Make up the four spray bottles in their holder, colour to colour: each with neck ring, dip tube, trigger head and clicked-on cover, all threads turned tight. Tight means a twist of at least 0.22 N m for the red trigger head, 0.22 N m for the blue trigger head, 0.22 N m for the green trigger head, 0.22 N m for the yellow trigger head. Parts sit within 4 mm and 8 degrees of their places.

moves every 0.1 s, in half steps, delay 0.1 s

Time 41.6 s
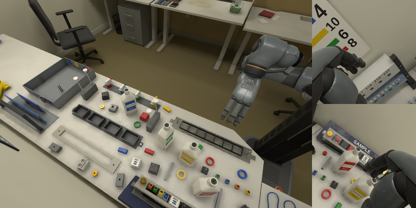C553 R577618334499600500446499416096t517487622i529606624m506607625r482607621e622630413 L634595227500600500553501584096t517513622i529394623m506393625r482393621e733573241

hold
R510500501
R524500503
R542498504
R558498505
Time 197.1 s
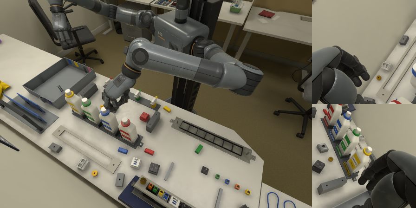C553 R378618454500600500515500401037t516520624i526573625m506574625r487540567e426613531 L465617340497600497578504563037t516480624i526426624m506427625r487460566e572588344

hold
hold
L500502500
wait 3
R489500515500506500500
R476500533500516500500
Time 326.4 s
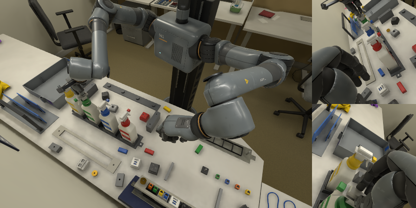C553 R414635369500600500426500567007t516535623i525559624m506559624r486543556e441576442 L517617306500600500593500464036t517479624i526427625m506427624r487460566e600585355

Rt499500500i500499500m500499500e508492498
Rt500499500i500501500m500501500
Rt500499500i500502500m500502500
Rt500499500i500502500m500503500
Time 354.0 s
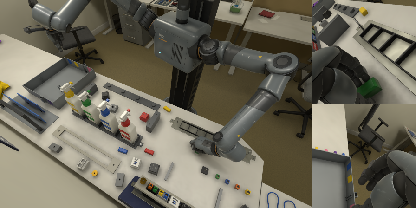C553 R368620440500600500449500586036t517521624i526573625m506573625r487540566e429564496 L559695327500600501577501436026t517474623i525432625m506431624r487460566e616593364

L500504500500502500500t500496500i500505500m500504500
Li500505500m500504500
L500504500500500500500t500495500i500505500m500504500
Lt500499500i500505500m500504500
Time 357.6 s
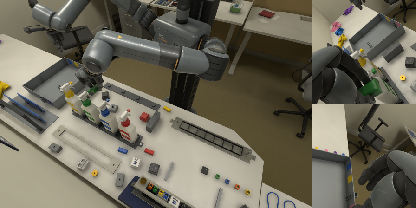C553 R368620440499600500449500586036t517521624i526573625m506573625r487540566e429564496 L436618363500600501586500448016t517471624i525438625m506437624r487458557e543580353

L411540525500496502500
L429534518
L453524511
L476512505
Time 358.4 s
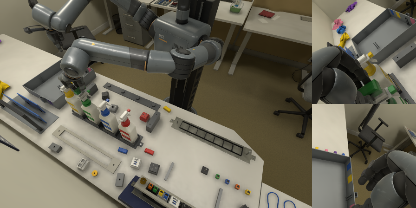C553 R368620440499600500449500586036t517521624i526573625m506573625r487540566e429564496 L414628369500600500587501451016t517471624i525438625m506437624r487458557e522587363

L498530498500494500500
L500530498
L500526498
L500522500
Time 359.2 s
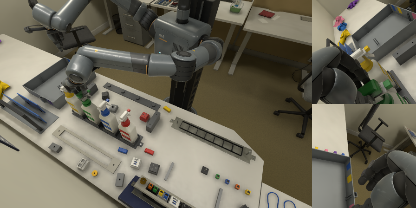C553 R368619440499600500449500586036t517521624i526573625m506573625r487540566e429564496 L414635369499600500588501453016t517471624i525439624m506438623r487458557e523589361

hold
Lt502489497m500503500r500499499
L500512500
L500498500
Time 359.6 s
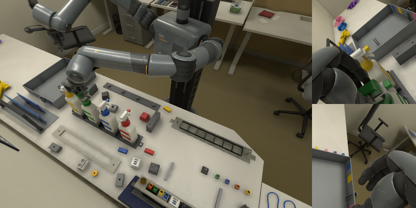C553 R368619440499600500449500586036t517521624i526573625m506573625r487540566e429564496 L414635369499600500588501453016t517471624i525439624m506438623r487458557e523589361

L500482500
L498468500
L500462500
L502474502
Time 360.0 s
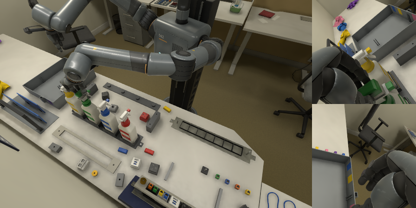C553 R368620440500600500449500586036t517521624i526573625m506573625r487540566e429564496 L414632369499600500588501453017t517471623i525439625m506437624r486457556e523588362

hold
hold
hold
hold
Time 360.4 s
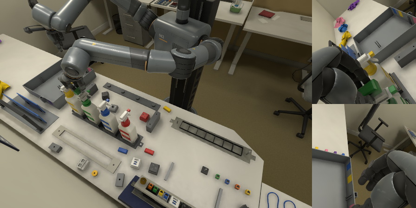C553 R368620440499600500449500586036t517521624i526573625m506573625r487540566e429564496 L414628369499600500588501453017t517471623i525439625m506437624r486457556e522587362

L500516502496500498500e498498502
L500532504492502498500e498502500
L498534502494502498500e498506500
L500528500e498506498
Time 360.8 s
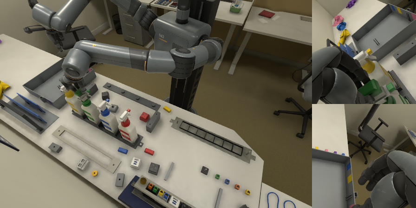C553 R368619440499600500449500586036t517521624i526573625m506573625r487540566e429564496 L414632369500600497588498452017t517471623i525439625m506437624r486457556e522587363

L500522500
L500518502
L500512502
L502504500498500500500
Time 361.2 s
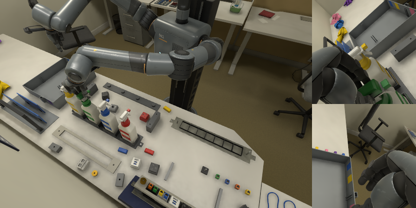C553 R368620440500600500449500586036t517521624i526573625m506573625r487540566e429564496 L414637369501600497588498452017t517471623i525439625m506437624r486457556e522588362

hold
hold
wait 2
L500504500t503479494i499511496m500510496r500500502
L500506500t505466485i498518492m500516492
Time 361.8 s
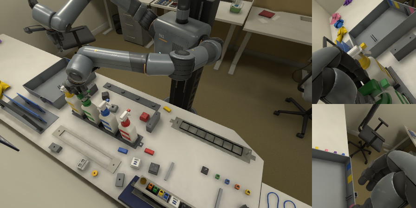C553 R368620440500600500449500586036t517521624i526573625m506573625r487540566e429564496 L414637369501600496588497452016t517471623i525439625m506437624r486457556e522588362

L500510500t507459479i498523490m500520489r500500501
L500514498
L500520498r500500499
L500528498
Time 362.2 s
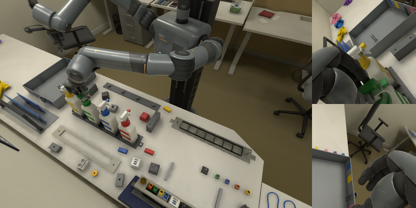C553 R368619440499600500449500586036t517521624i526573625m506573625r487540566e429564496 L414638369500600496588498452014t517469623i525439624m506438624r486457557e522589362

L500536498
L500540498t505460479i498522491m500519491
L500540498
hold
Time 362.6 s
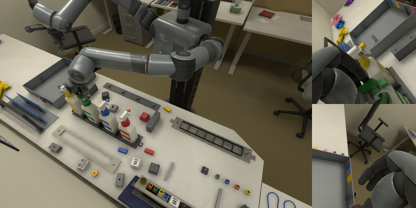C553 R369619440499600500449500586036t517521624i526573625m506573625r487540566e429564496 L414638370499600495588499452014t517469623i525439624m506438623r486457557e522589362

hold
L500530496
L500522496
L500512496
L500502498
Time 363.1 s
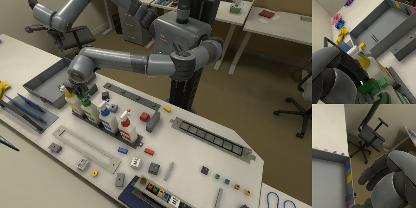C553 R368619440499600500449500586036t517521624i526573625m506573625r487540566e429564496 L414638369499600495588498452014t516469623i525439624m506438624r486457557e522589361

L500492498
L500486498
L500486500
hold
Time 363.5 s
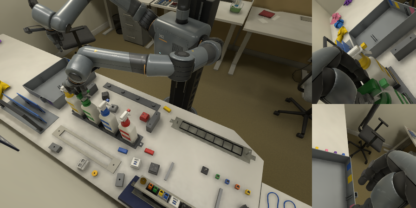C553 R368620440500600500449500586036t517521624i526573625m506573625r487540566e429564496 L413637369501600496588497452014t516469623i525439624m506438624r486457557e522589362

hold
hold
L500508500e498496502
L500514500
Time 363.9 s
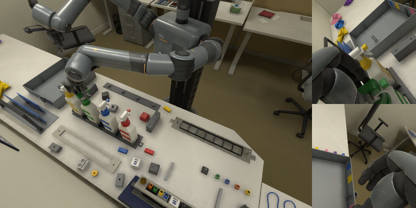C553 R368620440500600500449500586036t517521624i526573625m506573625r487540566e429564496 L413636369500600496588498452014t516469623i525439624m506438624r486457557e522589362

L502510500
L502504500
hold
hold
Lt503478492i499512496m500511495
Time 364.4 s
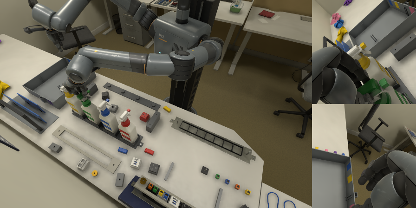C553 R368620440500600500449500586036t517521624i526573625m506573625r487540566e429564496 L414638369500600496588498452014t516469623i525439624m506438624r486457557e522589362

Lt500501500i500501500m500501500
Li500499500m500499500
Lt500501500i500498500m500498500
Lt500500499i500498500m500498500
Lt500501500i500497500m500497500
Lt500508500i501491500m500491500r500501504
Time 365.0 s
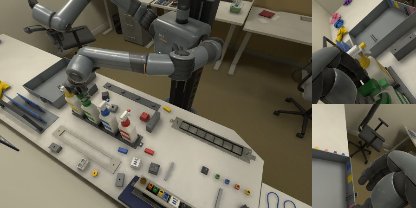C553 R368620440500600500449500586036t517521624i526573625m506573625r487540566e429564496 L414638369501600496588497452020t517472623i525436625m506435624r486457557e522589362

Lt500509501i501491500m500491500r500502506
Lt500506501m500495500r500502507
Li500498500r500501505
Lr500500504
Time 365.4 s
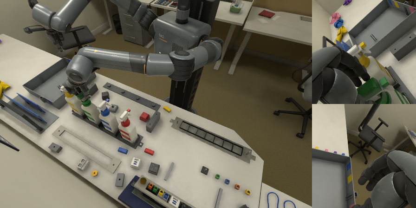C553 R368620440500600500449500586036t517521624i526573625m506573625r487540566e429564496 L414638369501600496588497452036t516480623i526427625m506427624r487459562e522589362

hold
hold
hold
L500488498
L502470498500498500500
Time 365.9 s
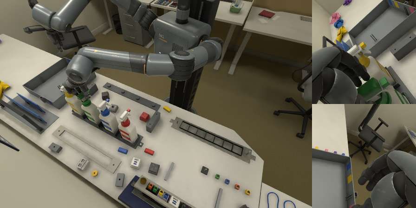C553 R368620440500600500449500586036t517521624i526573625m506573625r487540566e429564496 L414638369501600496588497452036t516480624i526427625m506427624r487459566e522589362

L507452482500490500500
L515440455502478500500
L526440434502468500500e533464490
L536450428502464500500e545462485
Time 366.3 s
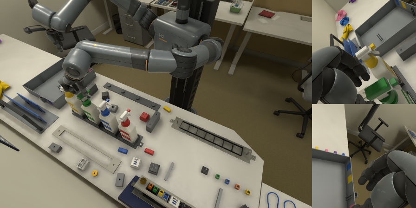C553 R368620440500600500449500586036t517521624i526573625m506573625r487540566e429564496 L415629364501600496591497460036t516480624i526427625m506427624r487459566e524585362

L548466429500464500500e557468479
L560482432500464500500e569472474
L571498438502464500500e580476471
L581510441502464500500e589478475
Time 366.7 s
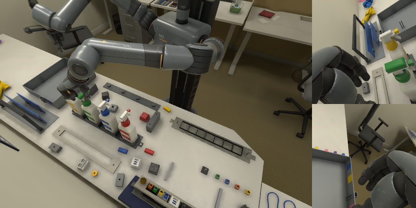C553 R368620440500600500449500586036t517521624i526573625m506573625r487540566e429564496 L425621349502600497599498486036t516480624i526427625m506427624r487459566e536578357

L587520445500464500500e591480481
L589520447500466500500e589486485
L587520449502466500500e586490491
L587522449502464500500e582494495
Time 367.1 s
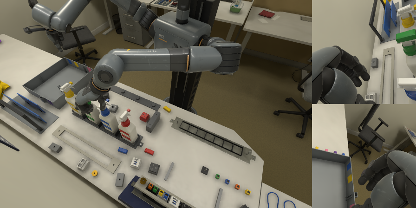C553 R368619440500600500449500586036t517521624i526573625m506573625r487540566e429564496 L444624337501600498599499513036t516480624i526427625m506427624r487459566e556573353

L587524447500464500500e578500500
L587526449500466500500e574504502
L582532455502466500500
L574542464502464500500
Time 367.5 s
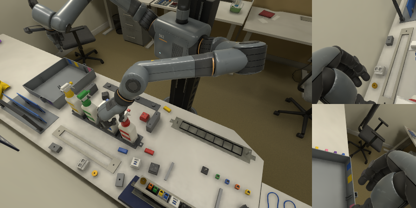C553 R368620440500600500449500586036t517521624i526573625m506573625r487540566e429564496 L463629325501600499592499539036t516480624i526427625m506427624r487459566e574573352

L567560474500464498500
L555574485500464498500
L546586495500464500500
L538594502500464500500e512522493
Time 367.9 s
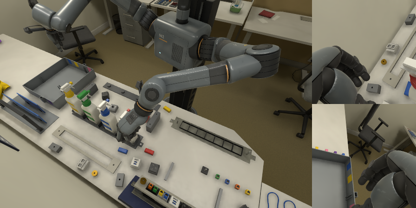C553 R368620440500600500449500586036t517521624i526573625m506573625r487540566e429564496 L478642320501600500578499562036t516480624i526427625m506427624r487459566e585577352

L536598506502464500500e501524490
L535600508502464500500e497532486
L536598506500464500500e493532486
L534596506500466502500e489532487
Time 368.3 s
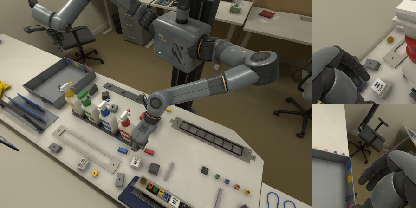C553 R368620440500600500449500586036t517521624i526573625m506573625r487540566e429564496 L486662321501600500558499581036t516480624i526427625m506427624r487459566e586583350

L528582506500470502500
L522560505500478500500
L514536503500486500500
hold
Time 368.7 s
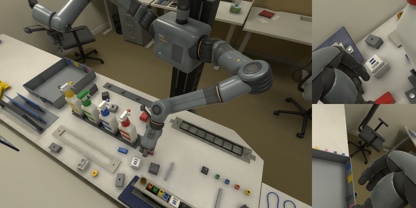C553 R368620440500600500449500586036t517521624i526573625m506573625r487540566e429564496 L492680322500600500539500592036t516480624i526427625m506427624r487459566e584590347

hold
L500498500
hold
L500508500
L500522500
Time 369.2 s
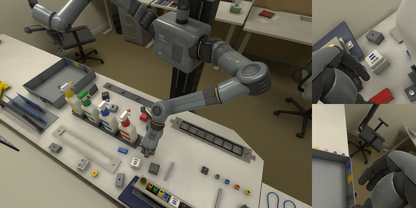C553 R368620440500600500449500586036t517521624i526573625m506573625r487540566e429564496 L493682322500600500537500593036t516480624i526427625m506427624r487459566e583591347

L500536500500502500500
L500544500
L500544502
L500538502e484512495
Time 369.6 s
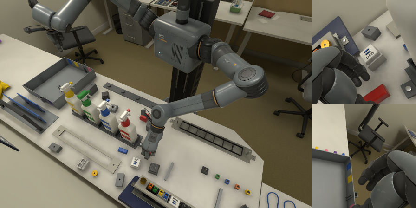C553 R368620440500600500449500586036t517521624i526573625m506573625r487540566e429564496 L493689322500600500538500593036t516480624i526427625m506427624r487459566e581594346

L500524500e488504497
L500508500e496504498
hold
hold
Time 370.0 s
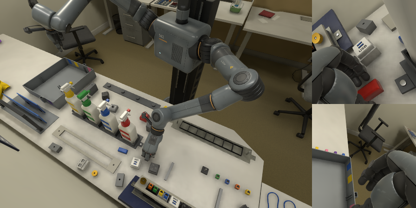C553 R368620440500600500449500586036t517521624i526573625m506573625r487540566e429564496 L493694322500600500538500592036t516480624i526427625m506427624r487459566e579596345

hold
L500502500t500494500i499506500m500505500
L500506500
L500506500t500494500i499506500m500505500
L500504500t500495500i499506500m500505500
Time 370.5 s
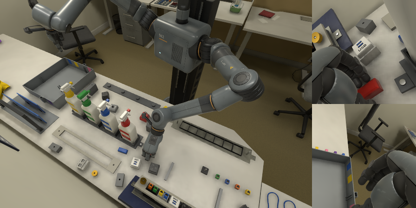C553 R368620440500600500449500586036t517521624i526573625m506573625r487540566e429564496 L493695322500600500538500592028t516476624i525431625m506431624r487459566e579596345

Lt500495500i499506500m500505500
Lt501494500i499506500m500505500
Lt501494499i499506499m500505500
Lt501498499i500501499m500505500
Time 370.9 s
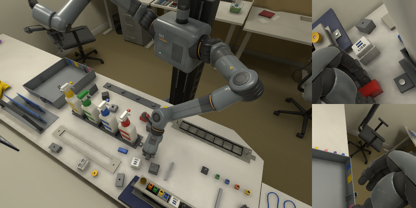C553 R368620440499600500449500586036t517521624i526573625m506573625r487540566e429564496 L493695323500600500538500592019t516473624i525438625m506436625r487459566e579597345

Lt501494498i500503499m500501499
L500500500t501489498i500504499m500501499r500500498
L500484500500504500500t501485496i499506498m500503498r500500497
L500462500500508500500t501487497i499507498
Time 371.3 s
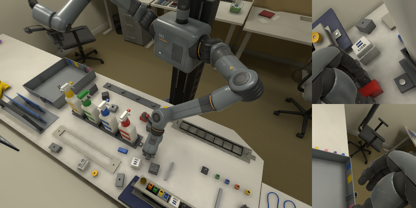C553 R368620440500600500449500586036t517521624i526573625m506573625r487540566e429564496 L493695322500600500538500592017t517472624i525438625m506438625r487459566e579596345

L496444504498520500500m500505498r500500497
L494436506498532500500r500500497
L492432506500536500500
L492430506500538500500r500500497e533464520
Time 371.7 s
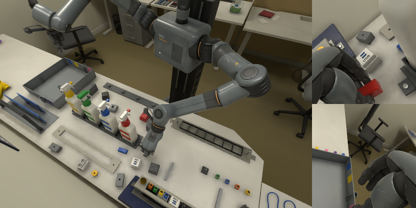C553 R368620440500600500449500586036t517521624i526573625m506573625r487540566e429564496 L492684323500600499551501586016t516471624i525438625m506437625r487459562e585592347

L490430507500538500500
L490432507500538500500
L490432507500538500500r500499498
L490430507500538500500
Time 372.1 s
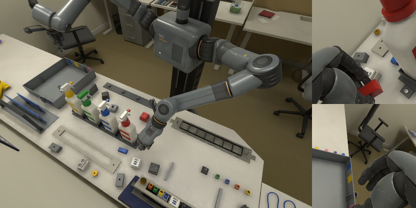C553 R368620440500600500449500586036t517521624i526573625m506573625r487540566e429564496 L490670324500600500573500568016t516471624i525438625m506437625r487459559e591585351

L492430506500538500500
L492432506500538500500r500499499
L490432507500538500500e505474514
L490432507498538500500e499476510
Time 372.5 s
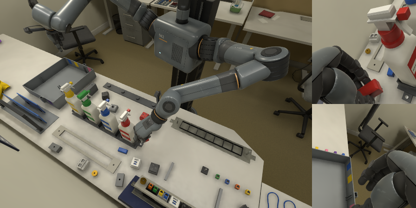C553 R368620440500600500449500586036t517521624i526573625m506573625r487540566e429564496 L488655326500600500589500545016t516471624i525438625m506437625r487458557e595580355

L488434509498538500500e494482506
L487438511500538500500
L481438515500538498500
L477442517500538498500
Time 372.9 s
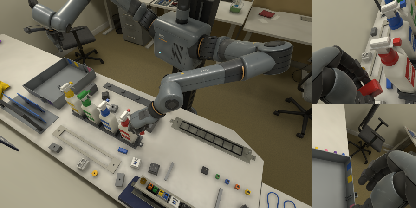C553 R368620440500600500449500586036t517521624i526573625m506573625r487540566e429564496 L486640327499600499598501517016t516471624i525438625m506437625r486457557e594576356

L471450522500540500500
L467458524500540500500
L465466526500538500500
L462474528500536500500e451492491
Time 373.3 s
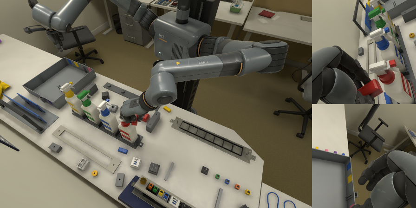C553 R368620440499600500449500586036t517521624i526573625m506573625r487540566e429564496 L480629332500600500599500488016t516471624i525438625m506437625r486457557e588574355

L458488530500536500500e445494491
L458502530500536500500e445502489
L467514524500528500500
L477516515500518500500
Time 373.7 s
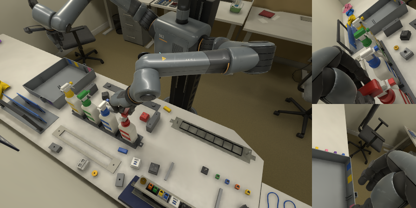C553 R368620440499600500449500586036t517521624i526573625m506573625r487540566e429564496 L471626338500600500592500461016t516471624i525438625m506437625r486457557e576574352

L490510507500510500500
L498502502
hold
hold
